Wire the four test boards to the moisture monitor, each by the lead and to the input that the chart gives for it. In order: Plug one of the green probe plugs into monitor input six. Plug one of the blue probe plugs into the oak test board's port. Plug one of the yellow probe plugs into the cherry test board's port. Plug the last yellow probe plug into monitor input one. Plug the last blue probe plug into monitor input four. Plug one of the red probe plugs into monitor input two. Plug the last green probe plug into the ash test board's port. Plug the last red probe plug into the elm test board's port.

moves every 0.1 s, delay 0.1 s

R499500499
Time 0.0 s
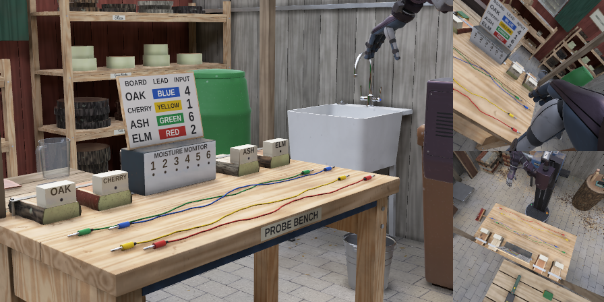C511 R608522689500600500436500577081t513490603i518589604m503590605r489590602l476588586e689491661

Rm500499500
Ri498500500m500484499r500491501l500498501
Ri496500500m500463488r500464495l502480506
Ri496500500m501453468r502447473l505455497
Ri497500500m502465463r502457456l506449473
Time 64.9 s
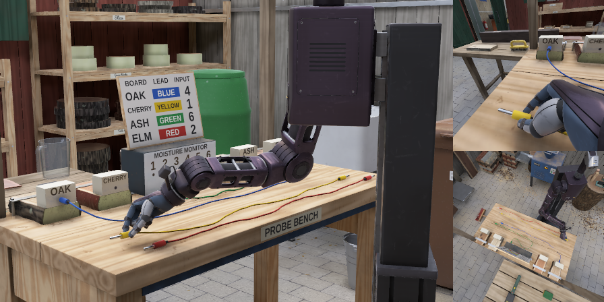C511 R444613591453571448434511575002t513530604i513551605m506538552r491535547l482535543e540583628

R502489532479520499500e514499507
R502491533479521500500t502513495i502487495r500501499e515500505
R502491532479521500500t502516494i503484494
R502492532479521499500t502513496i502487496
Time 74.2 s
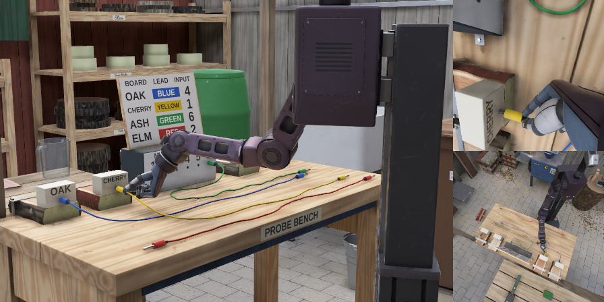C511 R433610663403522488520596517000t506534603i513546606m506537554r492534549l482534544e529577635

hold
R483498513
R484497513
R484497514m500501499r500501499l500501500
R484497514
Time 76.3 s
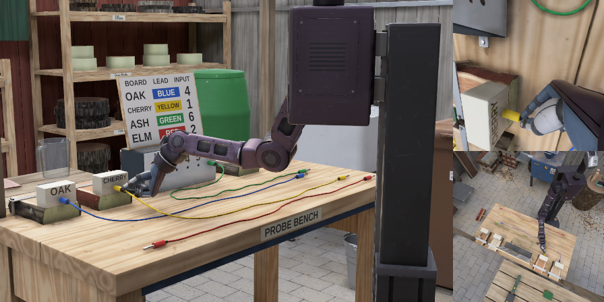C511 R432610664403521490519597518000t509533604i514542604m506538552r491536547l482535543e531578634

Rt505521491i504482491
R499499496t504518492i503484492m500499502r500500501
Rt503505497i501497497m500499504r500499503l501499503
R500499496t502490500i499511500m500500505r501497504l500499503
R500499496t501484501i498516501m500500505r500499504l500498505
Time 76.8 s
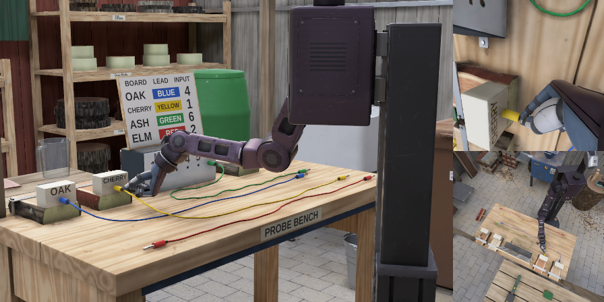C511 R432609664403521490519597518000t512536603i515543605m506537555r491535548l482535544e531578634

R503498496t501485501i498517501m499500505
R507496498t500491501m499500502r500499502l500499503
R516492499i500503500m500500502r500500502e517502505
R526488499
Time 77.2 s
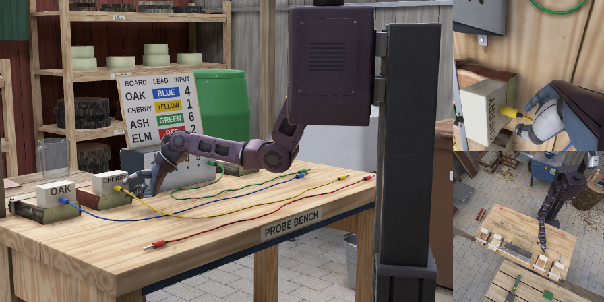C511 R433609663403521490519597518016t513520604i513560605m505537561r492534553l482533549e532579634

R536486503502497498500r500500502
R546487511506491494500i500499500r500500502
R552490521510485490500m500499501
R555493528513480487500e542475542
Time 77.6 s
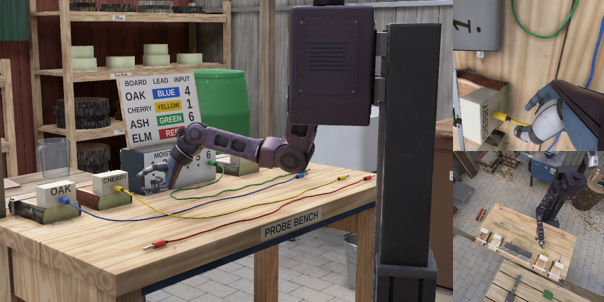C511 R446604664404524486521595521017t513519605i513560605m506537562r492533555l482532550e544579638

R555495531515478485500e543462550
R554496532515477484500e541452551
R553497531515477484500e537447545
R553496531515477484500e532450535
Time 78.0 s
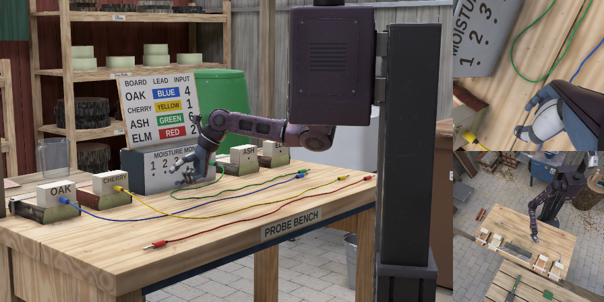C511 R467603675417545468529585545017t513519605i513560605m506536562r492533556l482532550e561566655

R552496530515478485500
R552496530515478485500
R552497530515478484500
R552497530515478484500
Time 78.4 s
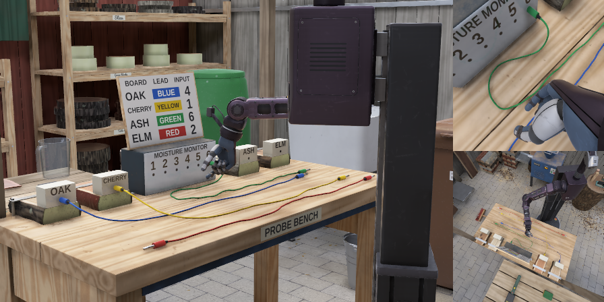C511 R489603687440568458528567569016t513519605i513560605m506536562r492533556l482532550e572549665

R552497529515478484500
R552497529515478484500
R552498528515478484500
R552498528515478484500
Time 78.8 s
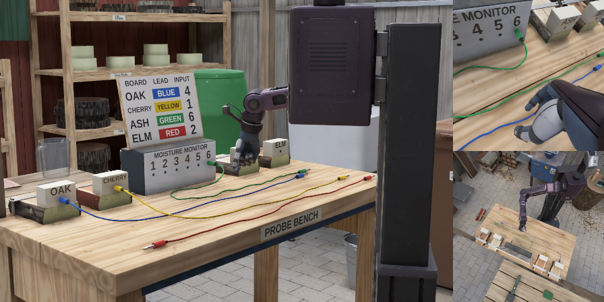C511 R510602698468586459517547586016t513519605i513560605m506536562r492533556l482532550e581538667

R553498528515478484500
R553498528515478485500e523501487
R553499528516478485500e523512482
R553499527516478484500e522519478
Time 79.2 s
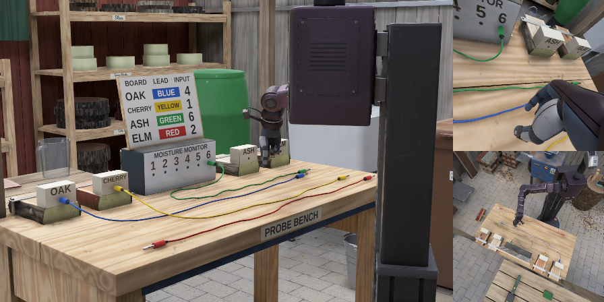C511 R531602710497596472497528596016t513519605i513560605m506536562r492533556l482532550e589535664

R552499527516478484500e520521476
R552499527515478484500e518521475
R552501526515478484500e516521475
R553502526515478484500e513520475
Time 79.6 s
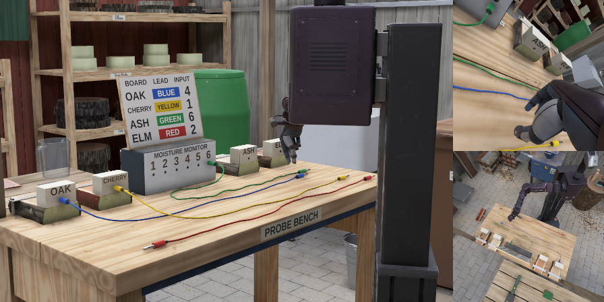C511 R552601721522597494473512596016t513519605i513560605m506536562r492533556l482532550e598543655

R552505525515478484500e510518477
R551509525515478484500e510509483
R547515523515479485500
R542520521514480486500
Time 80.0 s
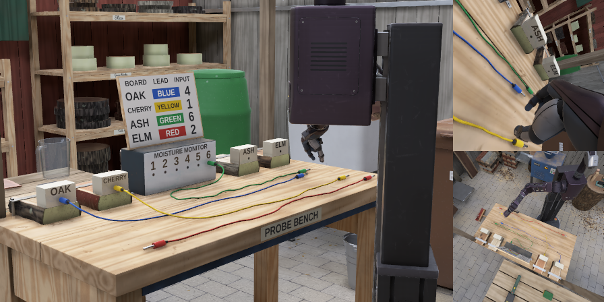C511 R574603732540589521448503585016t513519605i513560605m506536562r492533556l482532550e602549646

R535521517512483488500
R527518513510487491500
R517512508507491494500
hold
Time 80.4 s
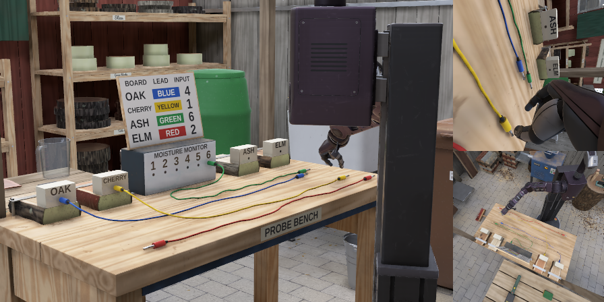C511 R589610740546577545430500571016t513519605i513560605m506536562r492533556l482532550e604548646

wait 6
R498499499
hold
hold
R499505501
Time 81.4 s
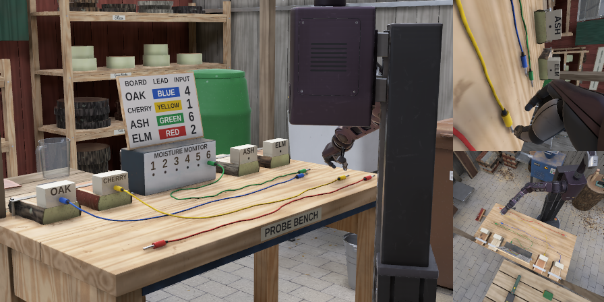C511 R591612741546575549427500569016t513519605i513560605m506536562r492533556l482532550e603548646

R501510503
R502515504
R502517504500500499500
R501515503
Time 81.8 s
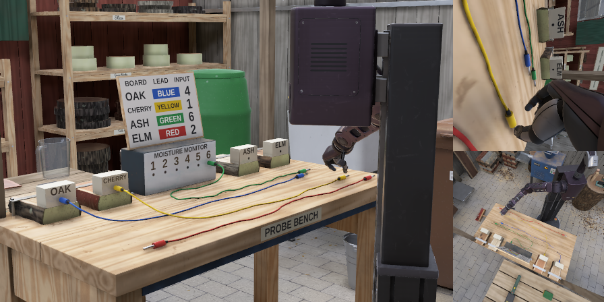C511 R592616742546575549427500569016t513519605i513560605m506536562r492533556l482532550e599550649

R500511501
R500508499
R499505499
R498502499
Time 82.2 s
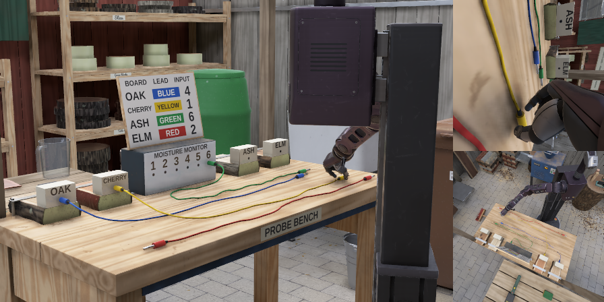C511 R592620743546574548427500569016t513519605i513560605m506536562r492533556l482532550e597551650

hold
R499500498t500501500
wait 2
Rt501506500i500495500
hold
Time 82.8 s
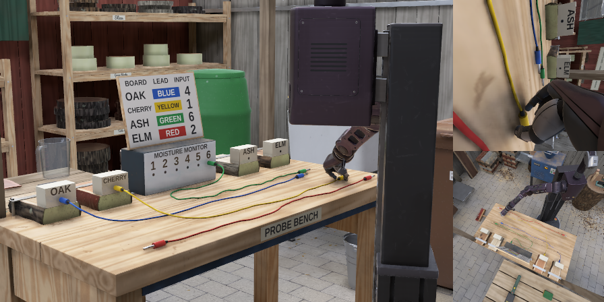C511 R592621743546574549427500569016t512520605i513560605m506536562r492533556l482532550e596552651

Ri500495500
Rt500505500i500495500
Rt501505500i501494500
Rt501506500i501494500
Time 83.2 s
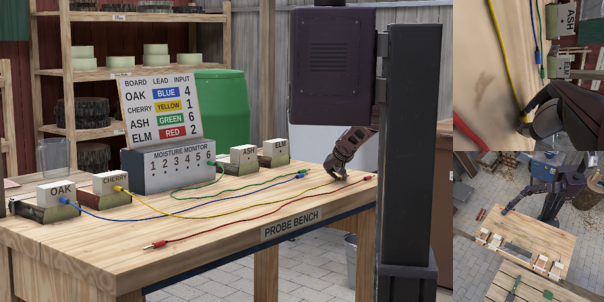C511 R592621743546574549427500569006t512526605i512555606m506536562r492533556l482532550e596552651

Rt501506500i501493500
R499500498t500506500i501492500
R499500498t500505498i501492498
Rt502514495i503485494m500500498r500500498l501501499
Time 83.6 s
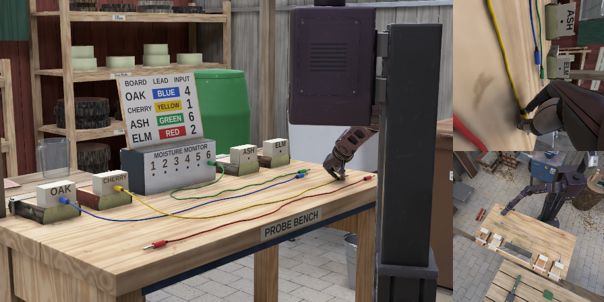C511 R592621743546574549427500569002t512529606i513552607m506536562r492533556l482532550e596552651

Rt503521490i504477489m500500497l501501498
Rt503523490i505476489r500500497
Rt503523490i504475489m500500497l501500498
Rm500500497r500500498l500500498
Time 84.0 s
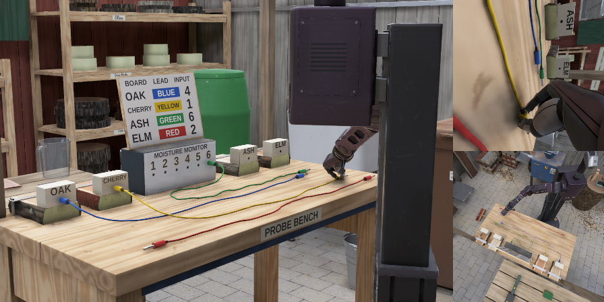C511 R592621743546574549427500569000t512531604i513551606m506536560r492534553l482533548e596552651

Rr500500498
Rm500500497r500500498l500500498
hold
Rm500500497r500500498l500501498
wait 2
Rm500501499r500501498l500501499
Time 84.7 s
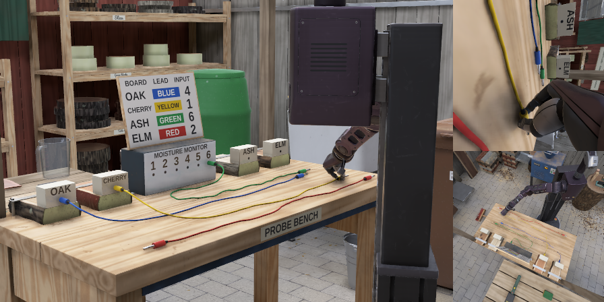C511 R592621743546574549427500569001t512531604i513551606m506537554r492534548l482535544e596552651

hold
R499498499
R499493499
R493486496500498499500t503519492i504478491m500501499r500501499
R482477490500494498500t502513496i502485495l500500499
R466474481500489496500t502511497i502487496
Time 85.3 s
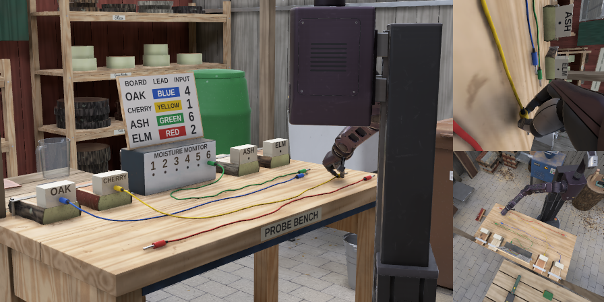C511 R591618743546574549426501567002t512530604i513551606m506538553r492535547l482535543e598551650

R451476472500483493500r499501499
R441481467501479492500t502514495i503485494
R437484466501478492500t502517494i503483493
R436485466500478492500t502519492i503481492r500501500
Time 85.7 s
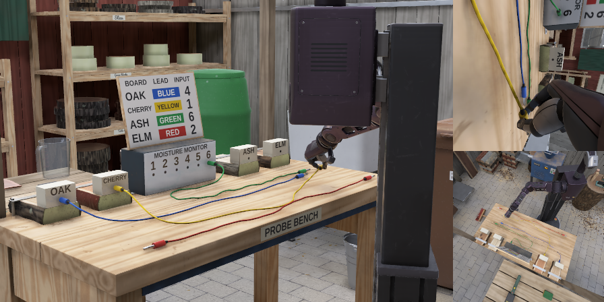C511 R572609733540570559413507550002t513529605i514550606m506538552r491536546l481535542e605549644

R436484465500477491500t502521491i503479491e499492507
R436485465500477491500t503523490i504478490e495496509
R437486465500477492500t503524490i504476489e490503509
R436488465499478492500e485503514
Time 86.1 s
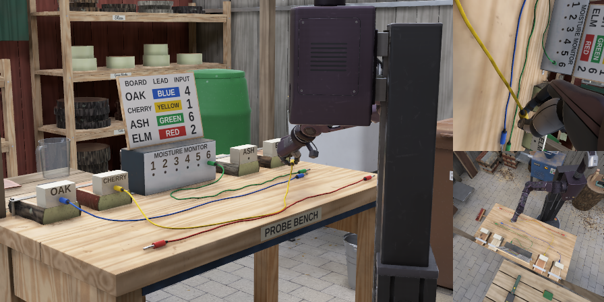C511 R545603719527565571404519519002t512530605i514550606m506538552r491536547l481535542e605547645

R435489466499478492500t504523490
R435492465500479492500
R436495465500479492500
R436498465500480493500
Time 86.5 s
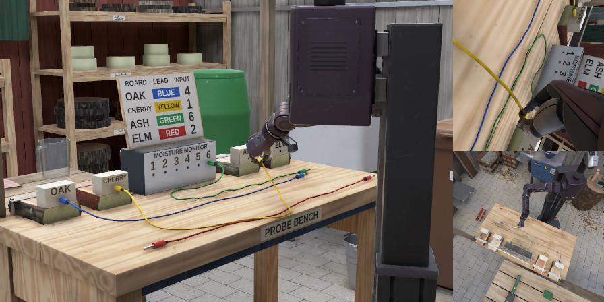C511 R523600708515563576404529495002t513530605i514550606m506538552r491536547l481535542e599547652

R435500465499479493500
R436502466499480493500
R437502466500480492500
R437502466500480493500e446505517
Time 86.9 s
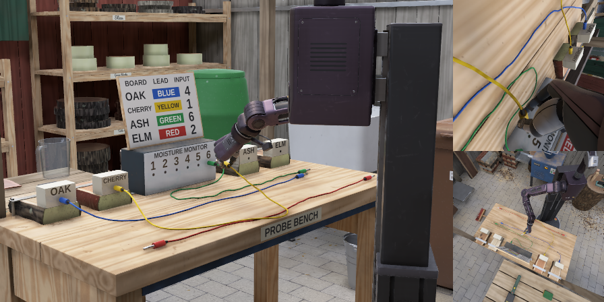C511 R498600695501563578412538470002t513530605i514550606m506538552r491536547l481535542e583545663

R437501467500481493500e446517506
R438504472499481493500e447524497
R441508481499482494500
R449513494499484495500
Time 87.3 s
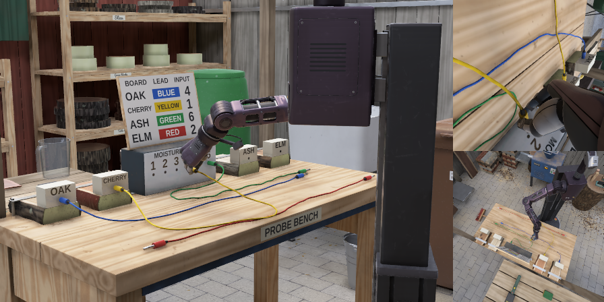C511 R474601685488563577427546450002t513530605i514550606m506538552r491536547l481535542e562550667

R461516508500487496500
R473516515500491498500
R482514515500494499500
R490509510500496499500
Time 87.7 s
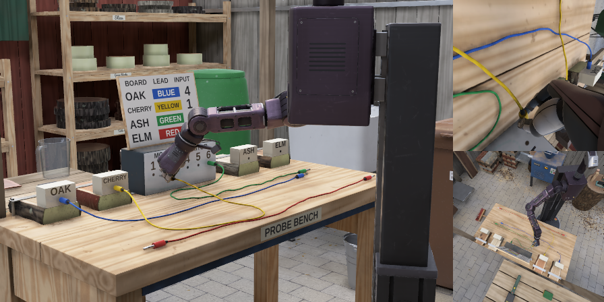C511 R459607688480564574438550440002t513530605i514550606m506538552r491536547l481535542e547555665

hold
R499500500t504517494i502483493
Rt504511496i501488496
Rt504512496
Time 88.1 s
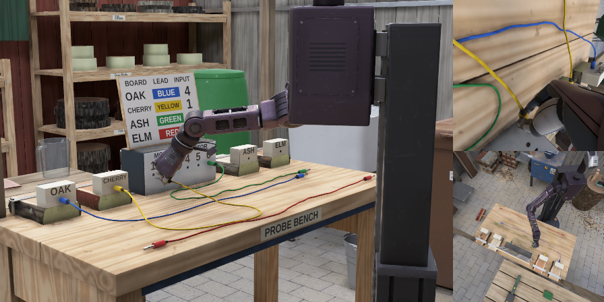C511 R457609690478564573440550438002t514530605i513550606m506538552r491536547l481535542e543555664

Rt502512496
Rt500512496
R501499499
R502500499
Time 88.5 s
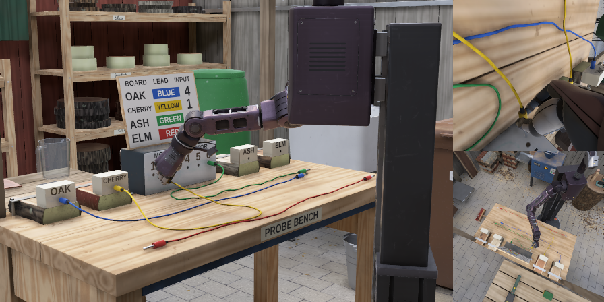C511 R457609690478564573440550438003t515529605i513551606m506538552r491536547l481535542e543555664

hold
hold
hold
R500498501
R499496503
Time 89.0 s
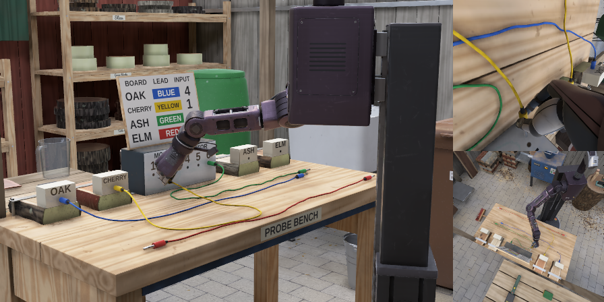C511 R458609690478564573440550438003t515529605i513551606m506538552r491536547l481535542e544555664

R499495505
R499496505500499501500t499512496
R499497504
R499497502
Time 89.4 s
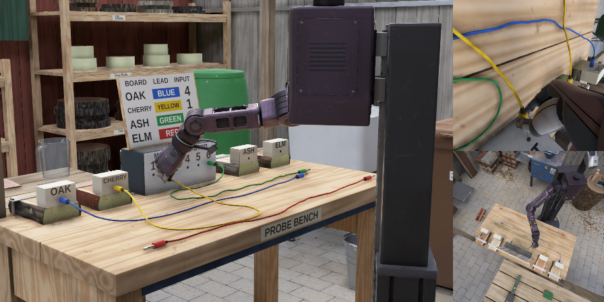C511 R457608692477564573440550437003t514530605i513551606m506538552r491536547l481535542e543555664

hold
hold
R500499499
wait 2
R499499500500499499500
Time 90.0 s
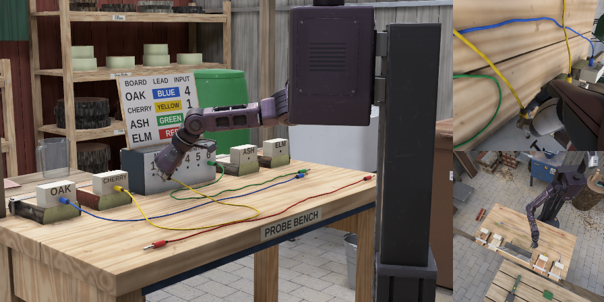C511 R457607693477564573440550437002t514530605i513551606m506538552r491536547l481535542e543554665

R498499502499498498500
R496500503498498498500
R496500503
R495499503
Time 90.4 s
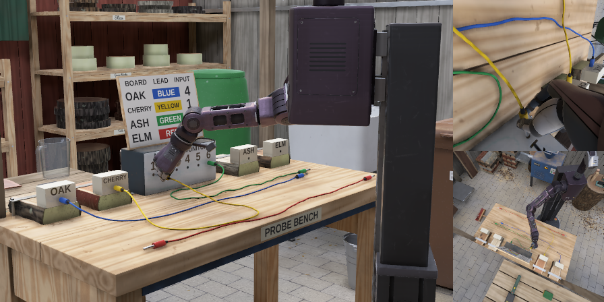C511 R456608694477566571442550435002t514530605i513551606m506538552r491536547l481535542e541554665

R496499503
R496499504
R496499504
R496499504500499499500
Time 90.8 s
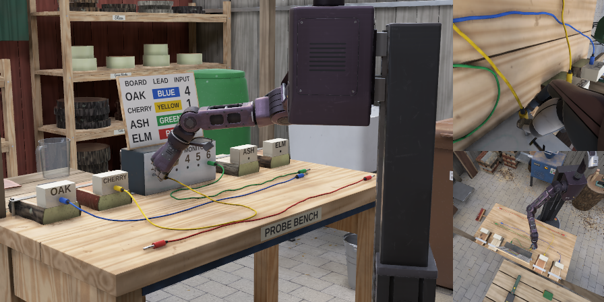C511 R454608696477566571442550435002t513530605i513551606m506538552r491536547l481535542e539554664

R496499503499497498500
R496499503498495498500
R496499503498494498500
R496499504498495499500t499514495i502485494
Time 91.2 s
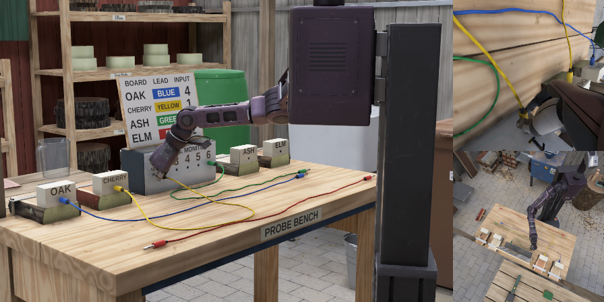C511 R453607697475568569446550432002t514530605i513551606m506538552r491536547l481535542e536553664

R496499504498495498500t499516494i503482493
Rt499518493i504481492
Rt499520492i504479491
R499500500500499500500t499522491i501476489
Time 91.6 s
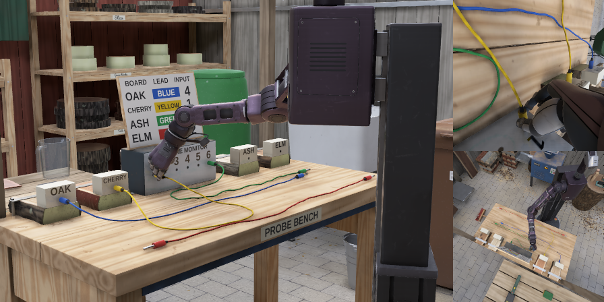C511 R452607698473570566451549428002t515530604i520550606m506538552r491536547l481535542e533552664

Ri498476488
Rt500522491
hold
R499499500t500513496i502486495
